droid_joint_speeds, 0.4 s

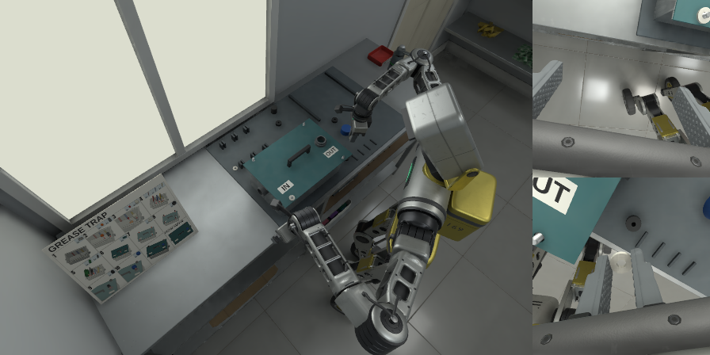R joints 102 61 -97 132 97 -89 48, 324 -208 202, 0 -1 -100, 38 -92 1, 20. L joints -14 112 20 124 110 -65 14, 382 291 263, 24 -19 -95, -43 -90 7, 110. Torso joints 468. Base. Camera 285 668 1219, 22 -46 -86, -89 -45 1

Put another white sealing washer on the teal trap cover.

[0.04, -0.75, 0.17, -0.19, 0.18, -0.01, 0.56, 0.87, 0.00, 0.00, 0.00, 0.00, 0.00, 0.00, 0.00, 0.00, 0.000, 0.000, 0.000, 0.000]
